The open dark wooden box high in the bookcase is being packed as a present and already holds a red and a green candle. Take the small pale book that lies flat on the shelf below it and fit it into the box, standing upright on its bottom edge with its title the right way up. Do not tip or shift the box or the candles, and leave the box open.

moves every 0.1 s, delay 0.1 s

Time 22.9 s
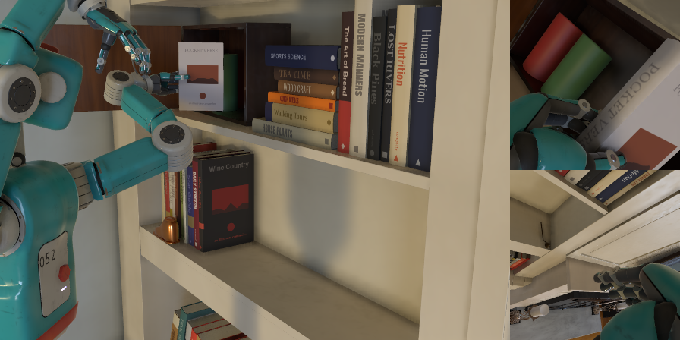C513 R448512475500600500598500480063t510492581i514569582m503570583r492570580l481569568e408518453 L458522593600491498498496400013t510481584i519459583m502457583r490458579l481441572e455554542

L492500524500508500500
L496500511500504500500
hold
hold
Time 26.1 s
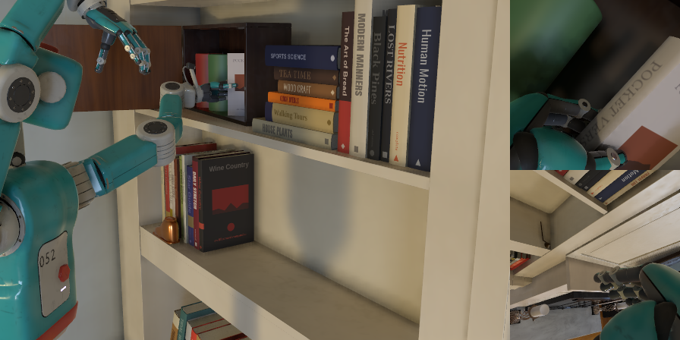C513 R448512475500600500598500480063t510492581i514569582m503570583r492570580l481569568e408518453 L486529617598490483483499402013t512480584i520458583m502456583r490457580l481441572e444555556

hold
Lt497511499i502492500m500490500r499490500
Lt496521498i503487500m500489500r500487501
Lt496521497i499486500m500489499r502486501
Lt498515498i497485499m500491499r501486499l501500500
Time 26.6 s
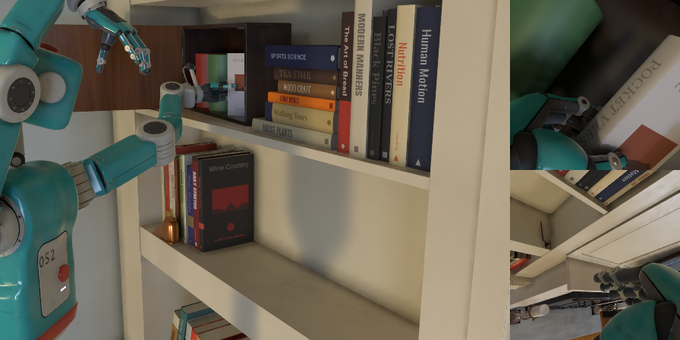C513 R448512475500600500598500480063t510492581i514569582m503570583r492570580l481569568e408518453 L486529617598490483483499402025t510486583i521453584m502449583r490451580l481441572e444555557

Lt499504499i495493499m500495500r501494499
Lt499499500i495498499m500498500r500499500
Lt499497500
Lt500497500
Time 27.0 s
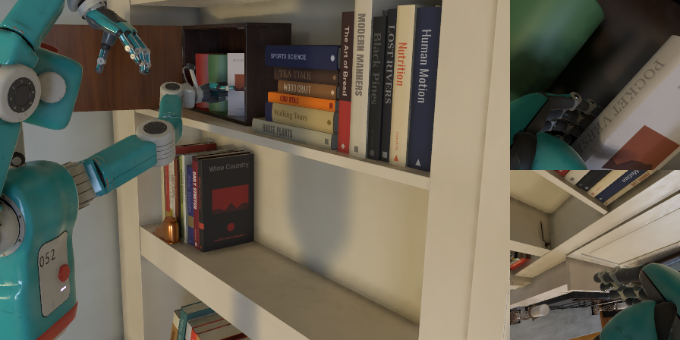C513 R448512475500600500598500480063t510492581i514569582m503570583r492570580l481569568e408518453 L486529618598490483483499402048t508499582i517441583m502441583r491440580l482440572e444555557

Li499501500
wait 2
Lt500499500i499500500
hold
L498499496
L498499495
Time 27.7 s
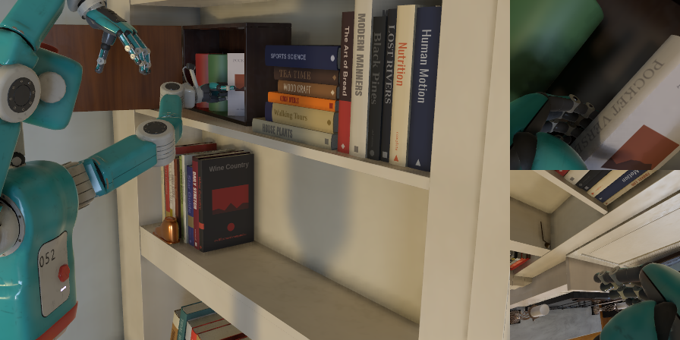C513 R448512475500600500598500480063t510492581i514569582m503570583r492570580l481569568e408518453 L486529618598490483483499402044t508496581i514442583m502442583r491441580l482441572e444555557

hold
hold
hold
hold
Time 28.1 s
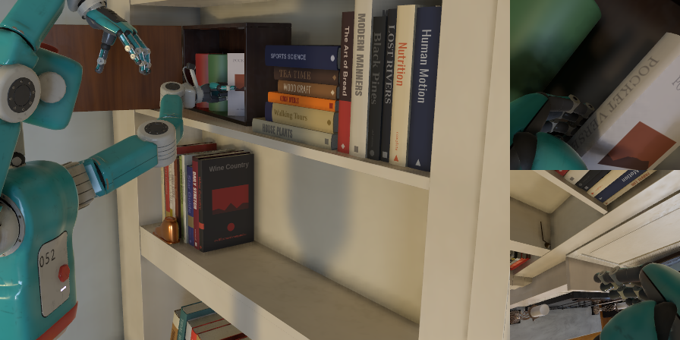C513 R448512475500600500598500480063t510492581i514569582m503570583r492570580l481569568e408518453 L486529617598490483483499402044t508496581i514442583m502442583r491441580l482441572e445555556

L488499500
L479498501
L472497501
L468497499
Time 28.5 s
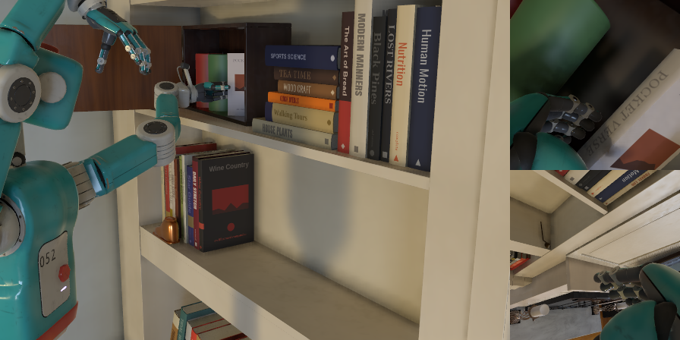C513 R448512475500600500598500480063t510492581i514569582m503570583r492570580l481569568e408518453 L481529618598490483483499402044t508496581i514442583m502442583r491441580l482441572e444555557

L462497494
L456496487
L455496483
L458497482
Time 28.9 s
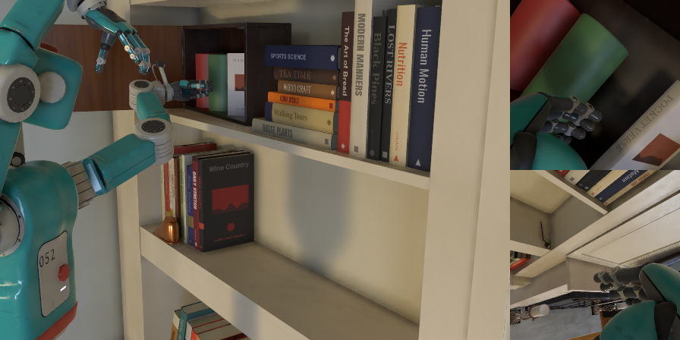C513 R448512475500600500598500480063t510492581i514569582m503570583r492570580l481569568e408518453 L465528615598490483483499401044t508496581i514442583m502442583r491441580l482441572e443554557

L467498486
L477499490
L487499495
hold
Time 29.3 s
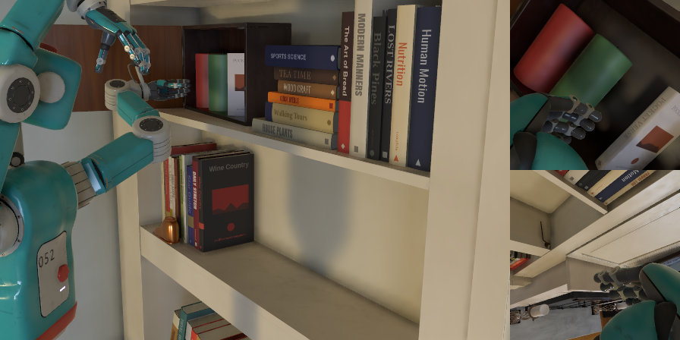C513 R448512475500600500598500480063t510492581i514569582m503570583r492570580l481569568e408518453 L454527610598490483483499401044t508496581i514442583m502442583r491441580l482441572e442553558

hold
hold
hold
hold
hold
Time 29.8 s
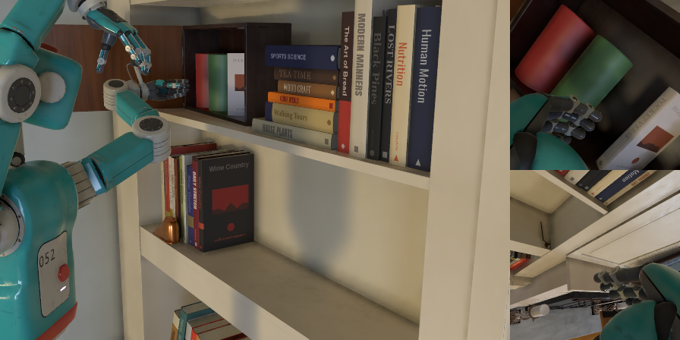C513 R448512475500600500598500480063t510492581i514569582m503570583r492570580l481569568e408518453 L453527610598490483483499402044t508496581i514442583m502442583r491441580l482441572e441553558

hold
hold
hold
hold
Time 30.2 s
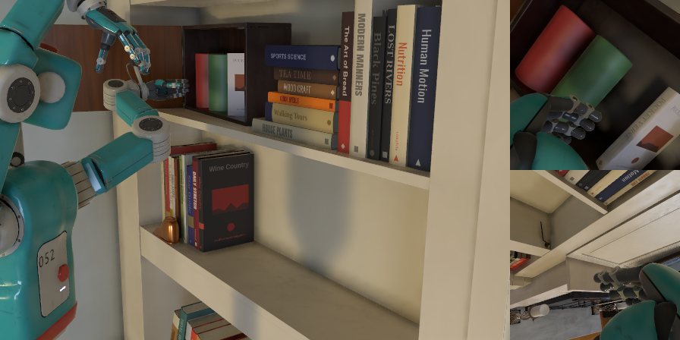C513 R448512475500600500598500480063t510492581i514569582m503570583r492570580l481569568e408518453 L453527610598490483483499402044t508496581i514442583m502442583r491441580l482441572e441553558

hold
hold
hold
hold
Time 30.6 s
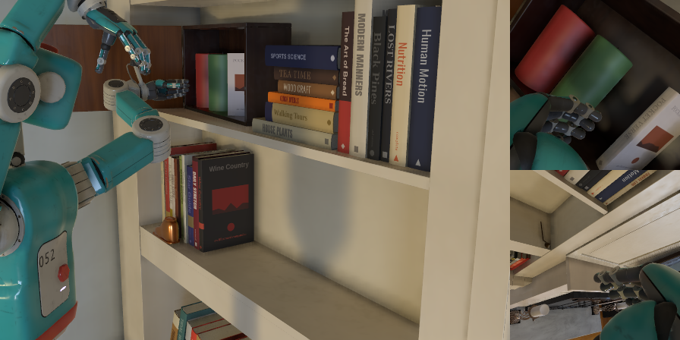C513 R448512475500600500598500480063t510492581i514569582m503570583r492570580l481569568e408518453 L453527610598490483483499402044t508496581i514442583m502442583r491441580l482441572e441553558

done
